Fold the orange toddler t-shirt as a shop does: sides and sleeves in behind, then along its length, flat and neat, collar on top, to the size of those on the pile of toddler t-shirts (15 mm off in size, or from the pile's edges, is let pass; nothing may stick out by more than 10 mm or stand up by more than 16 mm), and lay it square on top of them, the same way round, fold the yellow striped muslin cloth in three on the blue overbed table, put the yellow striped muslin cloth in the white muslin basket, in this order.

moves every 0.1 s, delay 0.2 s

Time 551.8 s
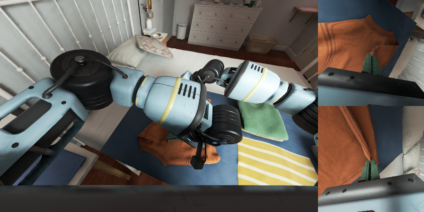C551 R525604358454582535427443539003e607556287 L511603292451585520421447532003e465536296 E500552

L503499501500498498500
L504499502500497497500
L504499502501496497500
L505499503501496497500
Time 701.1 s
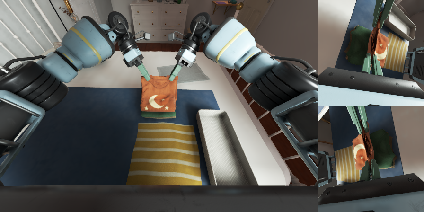C551 R513575348451581468498536593006e578544300 L490574347550581470502464407006e423543298 E500552

R502478482502499500500 L501479480503499500500
R501479481503499500500e519491495 L501479479503500500500
R501480479503499500500 L501481479503499500500
R501483479504499500500 L500484479504499500500
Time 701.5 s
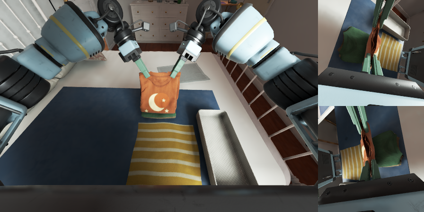C551 R513565340452582469497534594006e586540298 L491565339550582473503467406006e414539296 E500552

R501486479504499501500 L500485479504499500500
R501487480505499501500 L501487479505499500500
R500489480505499500500 L501490479505499500500
R500491480505499500500 L500492479505500500500
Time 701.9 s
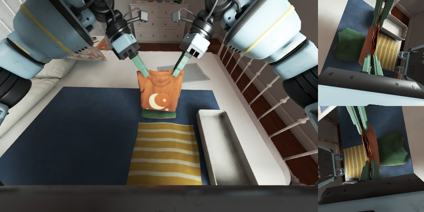C551 R514558331452584474496528596006e594539295 L491558330551584479505473404006e407537294 E500552

R500493481505499500500 L499494481505500501500
R500496483505499500500 L500495483505499501500
R500497485505499500500 L500497484505499500500
R500498486505499501500 L500498485505499500500
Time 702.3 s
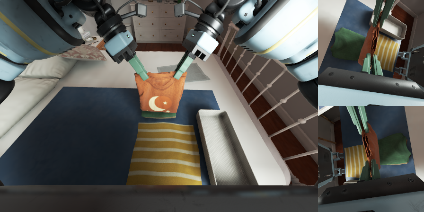C551 R514554322452586480495520598006e599537293 L491554321550586486506481402006e401535291 E500552

R500499487505499501500 L500499486504499500500
R500499489504499500500 L500499488503500500500
R500499491503499500500 L500500491503500500500
R500500495 L500500496
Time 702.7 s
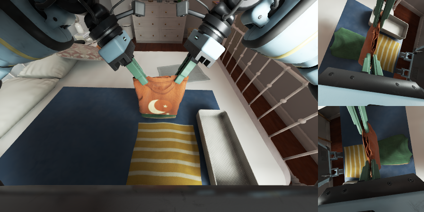C551 R514554316452586486493512599006e603537291 L491553314550586493507488401006e398535289 E500552

hold
L500500500
hold
hold
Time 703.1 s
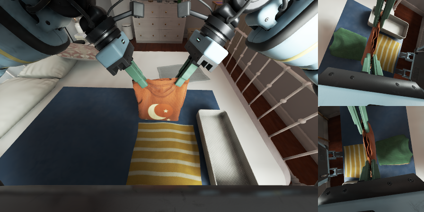C551 R514554314452587487492511599006e604538291 L491553313550586495507490401006e397535289 E500552

hold
hold
hold
hold
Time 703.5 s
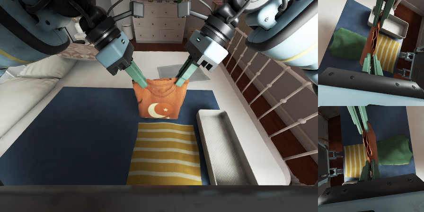C551 R514554314452587487492511599006e604538291 L491553312550586495507490401006e397535289 E500552

hold
hold
hold
hold
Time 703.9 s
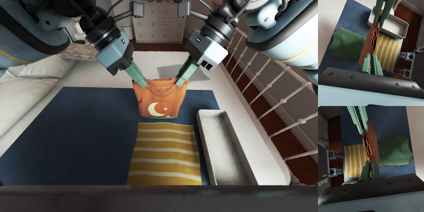C551 R514554314452587487492511599006e604538291 L491553312550586494507490401006e397535289 E500552

hold
hold
hold
hold
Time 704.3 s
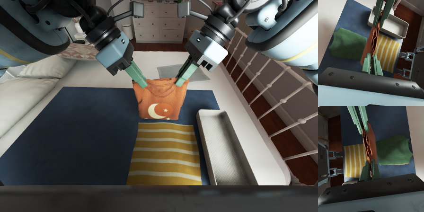C551 R514554314452587487492511599006e604538291 L491553312550586494507490401006e397535289 E500552

hold
hold
hold
hold
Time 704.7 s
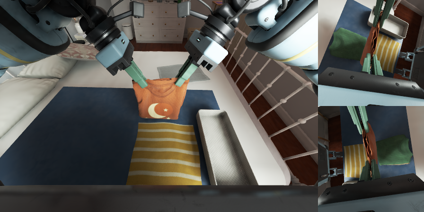C551 R514554314452587487492511599006e604538291 L491553312550586494507490401006e397535289 E500552

hold
hold
R500503500 L500503500
R500506500 L500507500500499501500
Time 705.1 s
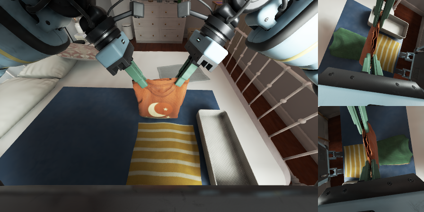C551 R514554314452587487492511599006e604538291 L491553312550586494507490401006e397535289 E500552

R500508501 L500509501
R500507502 L500508501
R500506502500499500500 L500507501500499500500
R500506503 L500505502
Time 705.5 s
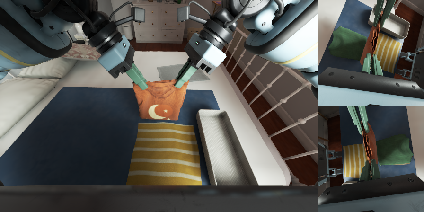C551 R514556314452587487492511599006e604539291 L491556313550587495508489401006e397536289 E500552

R500505505498500500500 L500504505498500500500
R500503508495501500500 L500503508495500500500
R500502513494501499500 L500503513494501500500
R499502516494501499500 L499502517494501499500
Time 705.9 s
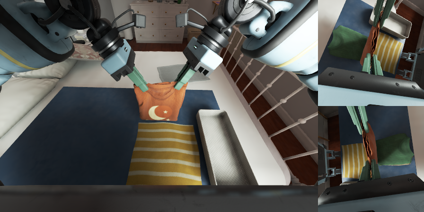C551 R514558316452586485492513599006e603540291 L491559314550587493509487401006e398537289 E500552

R499503517494501500500 L499503518494501499500
R500504517493501500500 L500503518493501499500
R500505517493501499500 L500504519493501500500
R499506518493501499500 L500505520493502500500
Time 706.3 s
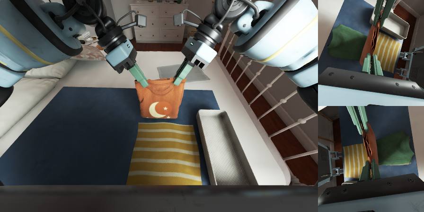C551 R514560323452585477494523597006e598541294 L491560321550585484507478403006e403539292 E500552

R499506519493502500500 L499507520493502499500
R500507518494502500500 L499508519493501499500
R499509517495501500500 L499509517495500500500
R499511516496501500500 L499509516497501500500
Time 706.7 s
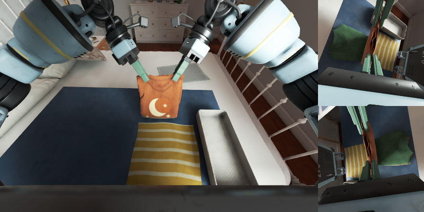C551 R513562331452582469496533594006e590541297 L491562330550582473504467406006e410541295 E500552

R499512515497501500500 L499511516497501500500
R499512513497501500500 L499512515497500500500
R499512512497501500500 L500512513497500500500
R499512512498501500500 L499512512498501500500
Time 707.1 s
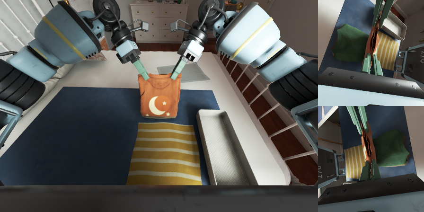C551 R513567338452580465497539592006e584543298 L490567337550580468503461408006e416542297 E500552

R499512511498500500500 L499512511498501500500
R500512509 L500512510
R500512508499500499500 L500512509499500500500
R500511507499501499500 L500511507499500500500
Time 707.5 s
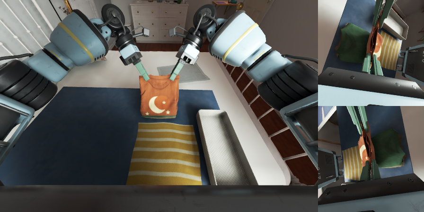C551 R513572343451579462498542591006e579544299 L490572342550579465502458409006e421543298 E500552

R499511506499501500500 L499510506499500500500
R499510506 L499509505499500500500
R500506503499500500500 L500506503499500500500
hold
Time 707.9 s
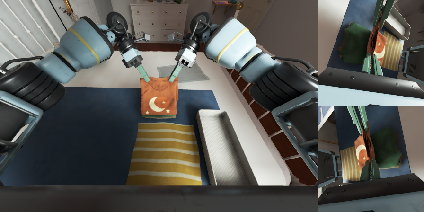C551 R513577346452579462499543590006e575545300 L490577345550579464502457410006e425545299 E500552

hold
hold
hold
R500502502 L500502502
R499505504 L500505504499500500500
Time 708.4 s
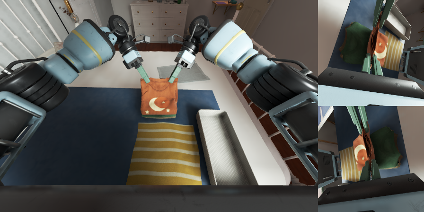C551 R513578346452579461499544590006e574545300 L490578346550579463502456410006e426545299 E500552

R499507504499500500500 L500507505
R500509505 L501509505
R499511506499500500500 L500510506499500500500
R499512506 L500512506
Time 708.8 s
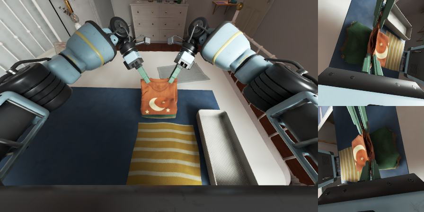C551 R512580348452578461499544590006e571546300 L490580348550578463502456410006e429545299 E500552

R499513505499500500500 L500513506
R500514505 L500514505499500500500
R500514505 L500513505
R500514505 L500513505
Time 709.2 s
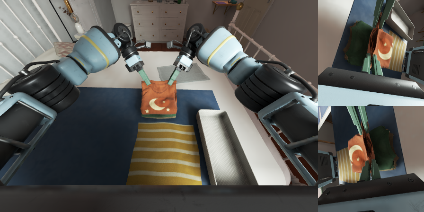C551 R512585351451577460499546589006e565547301 L490586350550578462502455411006e434547300 E500552

R499513503 L500513504
R499511502 L500512502
R500509502 L500509502
R500508501 L500507502
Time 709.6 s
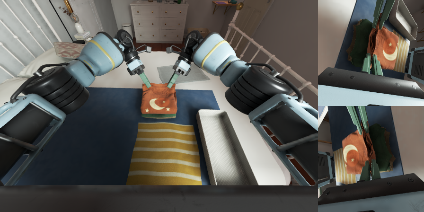C551 R512591352452578460499545589006e559548300 L490591352550578461502454411006e439548300 E500552

L500505501
L500502500
hold
hold
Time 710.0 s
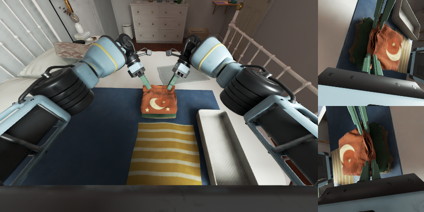C551 R512594353452578460499545589006e557548300 L489594353550578461502454411006e441549300 E500552

R500501501500500500518 L500500500500500499518
hold
R500501500500499501500
R500500500 L500500501501500500500
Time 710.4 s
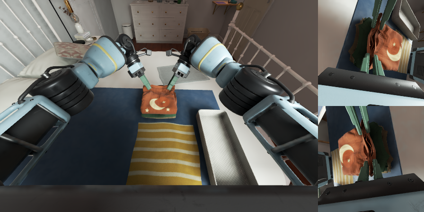C551 R512594353452578460499545589024e556548300 L490594352550577461502454411024e441549300 E500552

R500499502501500500500 L500499502502500500500
R500499503502500500500 L499499502502500500500
R500499504504500500500 L500499503503500500500
R501499505505500500500 L500499504505500500500
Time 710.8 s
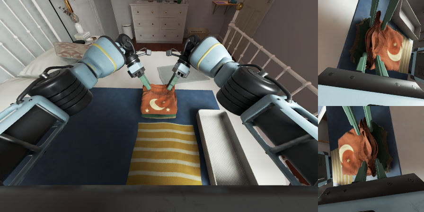C551 R512594354451578460498544590024e555547300 L489594353550578463502456410024e439549300 E500552

R501499506505500500500 L500498506505500500500
R500498507505500500500 L500498507505500500500
R500498507505500500500 L500498507506500500500
R501498507506501500500 L500499507506500500500
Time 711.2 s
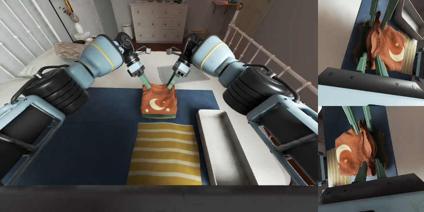C551 R512593356451581466497537593024e560548300 L489593355550581469502463407024e437548300 E500552

R501498508507501500500 L500498508506500500500
R501498509507500500500 L500498509507500500500
R501497509507500500500 L499497509507500500500
R500497508507500500500 L498497509507500500500
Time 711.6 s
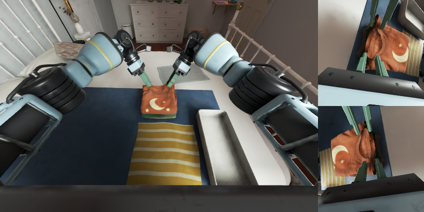C551 R513592360451583475498528596024e564548300 L489592359550583476501472404024e434548300 E500552

R501496508507501500500 L499496508508501500500
R502495507507501500500 L499496507507501500500
R501493505507501501500 L499493505506500500500
R501490504506500501500 L500490504506500500500
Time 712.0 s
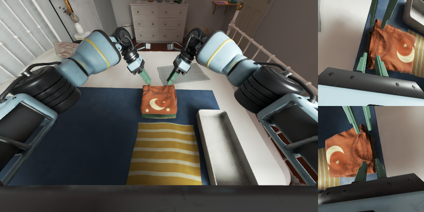C551 R513591363451586484499518598024e569547300 L489590362550585485500483402024e431547299 E500552

R501487504506500500500 L499486504506500500500
R501484504506501500500 L499485504506500500500
R501484502505501500500 L499485502505500500500
R501485500504500500500 L499485500504500500500
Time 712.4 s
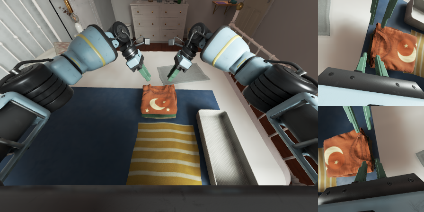C551 R513585365450586492499509600024e575545300 L489585364550586493500492400024e427545299 E500552

R501485498503500500500 L499484498503500500500
R502485496502500500500 L499485496502500500500
R502485492502500500500 L499485492502500500500e488492499
R502485490 L499485490e486492497
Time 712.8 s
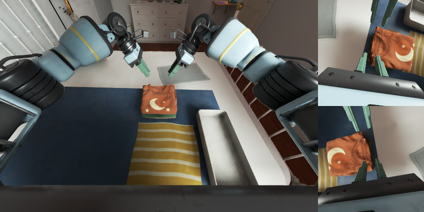C551 R514579364450587497500504600024e579543299 L488578363550587497501497400024e423542299 E500552

R501485489501500500500 L498485489502500500500e486493498
R501485488501500500500e514492497 L498486488e486494497
R501485488502500500500 L498487487501500500500
R502487488 L499487488501500500500
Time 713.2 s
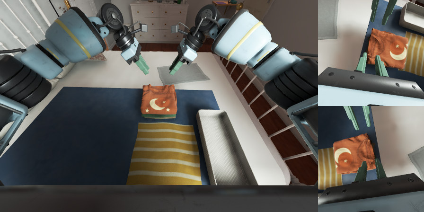C551 R514572359450587499500501600024e585540298 L488572359550587500501499400024e416539297 E500552

R501492493 L499492493
hold
L500501500
R500501500
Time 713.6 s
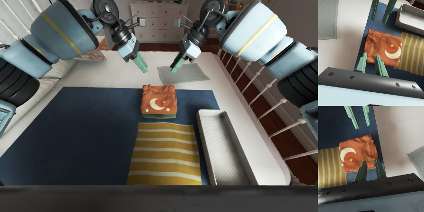C551 R515568356450587500500500600024e589539297 L487568355550587501501500400024e413538296 E500552

R500501499500500500493 L500501499500501500493
R500506498 L500505497
R500511497500500499495 L500511495500500501494
R500514496 L501515494
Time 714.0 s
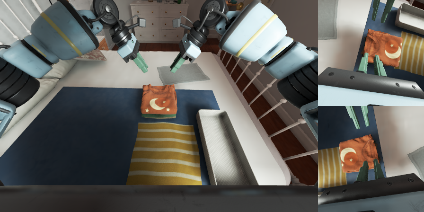C551 R515569355450587500500500600017e589539297 L487569355550587500500500400017e413538296 E500552

R500515495500500499500 L501515494500500501500
R500517495500500498500 L501516494500500502500
R500517496 L500517495
R500517497500500499500 L500517496500500501500
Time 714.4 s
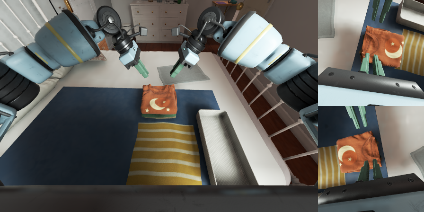C551 R515576353452588500500500600012e591542296 L488576352548588500500500400012e411541295 E500552

R501518497500500498500 L501517497500500502500
R500518498 L501518498500500502500
R500517500500500498500 L501518499500500502500
R500517501500500497500 L500517501500500502500
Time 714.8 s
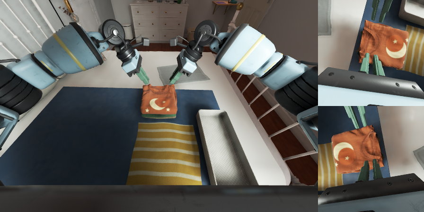C551 R515584352454589500500500600012e592546296 L488584351546589500500500400012e410545295 E500552

R500515501500500497500 L501515503500500503500
R500512502 L501512506
R500509502 L501507508
R500507502 L501504510
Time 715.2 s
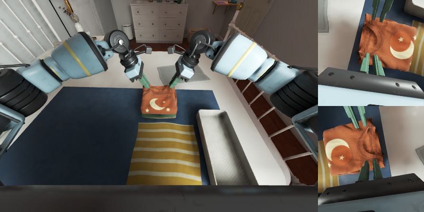C551 R515590353457590500500500600012e590548296 L488590352543591500500500400012e412547296 E500552

R501506501 L501503512
R501505501 L501503511
R501505501 L500504508
R501504501 L500505505
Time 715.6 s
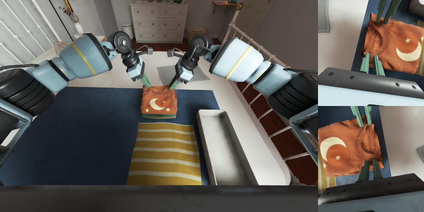C551 R515593353457590500500500600012e590549296 L488592357542591500500500400012e416547297 E500552

R502504501 L500505504
R502504501 L500505503
R502503501 L500504502
L500503501
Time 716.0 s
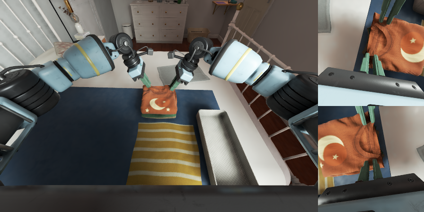C551 R516595354457590500500500600012e590550296 L488594358542591500500500400012e418548297 E500552

hold
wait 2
R500501500
R500502500 L500501500
R500503500 L500502500
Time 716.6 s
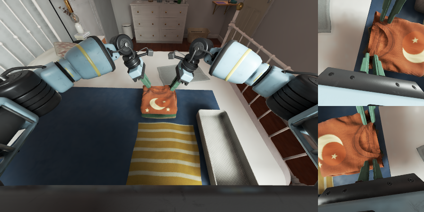C551 R516595354457590500500500600012e590550296 L489595359542591500500500400012e418548297 E500552

R500504500 L500503500
R500504500 L500503500
R500503500 L500503500
R501503500 L500503501
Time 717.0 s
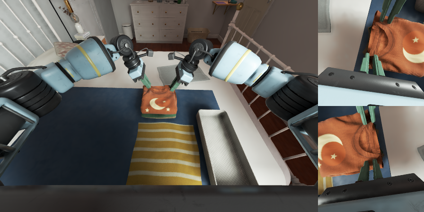C551 R516596354457590500500500600012e590551296 L489595359542591500500500400012e418549297 E500552

hold
R500503500
L500502500
R500504500
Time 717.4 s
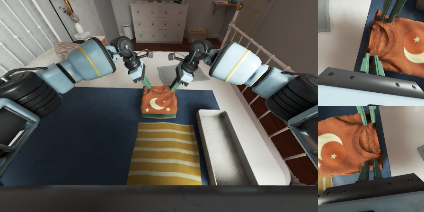C551 R516596354457590500500500600012e590551296 L488596359542591500500500400012e419549297 E500552

hold
hold
R500500501500500499500 L500497501
R500495501 L500492501
R500491500 L500487501
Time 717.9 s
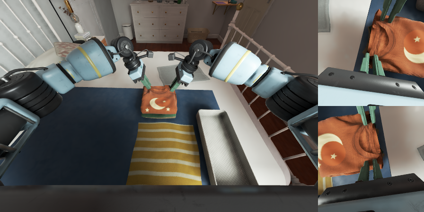C551 R516596354457590500500500600012e590551296 L488596359542591500500500400012e418549297 E500552

R500486499 L500484500
R500482498 L500481497
R500481497 L498480494
R500481493500500499500 L496481489
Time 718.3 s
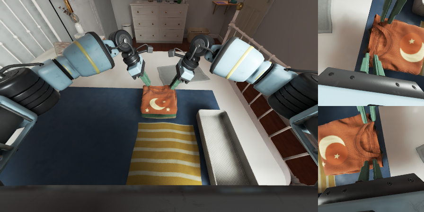C551 R516590353458591500500500600012e590548296 L488589358542591500500500400012e418546297 E500552

R501481490 L496483485
R501485488500500499500 L496487483500500501500
R501491487 L496492483500500502500
R500494485500500498500 L496495483499500503500
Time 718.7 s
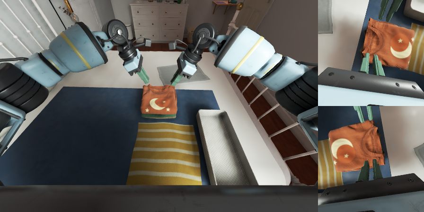C551 R517583350459591500500500600012e593545296 L487582353542591500500500400012e412543296 E500552

R500495485 L496496482
R500497485500500498500 L496497483500500502500
R499498485500500498500 L497498484
R499499487499500498500 L498499486500500501500
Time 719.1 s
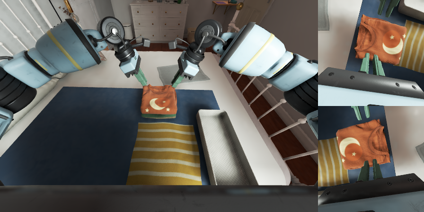C551 R517581343461592500500499600012e596543294 L485580345539592500500500400012e407542294 E500552

R500500490 L498500489500500501500
R500500494 L498500494
hold
hold
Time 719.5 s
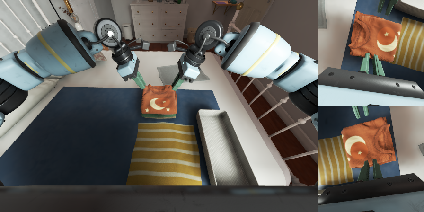C551 R517580339463593500500500600012e598543294 L484580340538593500500500400012e404541292 E500552

hold
R499502498500500500516 L501502498500500500516
R499505497 L501505496
R500507496 L500507494
R500508495 L500508494
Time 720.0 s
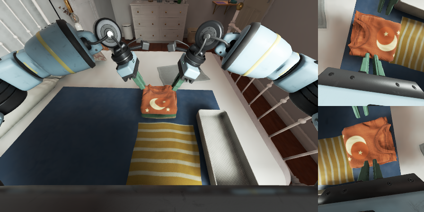C551 R516581338463593500500500600025e598543294 L484580340538593500500500400024e403542292 E500552

R500509495501500501500 L500510494499500500500
R499511496 L500512494
R500512498 L500513496
R500513500 L500513498
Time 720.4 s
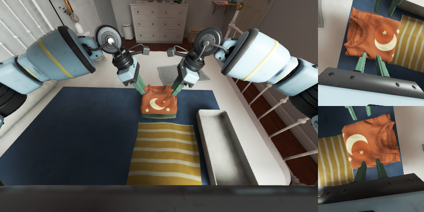C551 R516585336462593500500499600028e600546293 L485584337538593500500500400028e402544292 E500552

R500513500 L500513499
R500512500 L500513499
R501511500 L500512499
R501511500 L500511500
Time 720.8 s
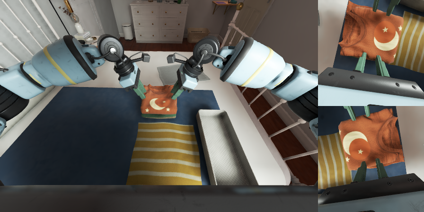C551 R516590336462593500500499600028e600548292 L485590336538593500500499400028e401547291 E500552

R501509500 L500510500
R501507500 L500508500
hold
hold
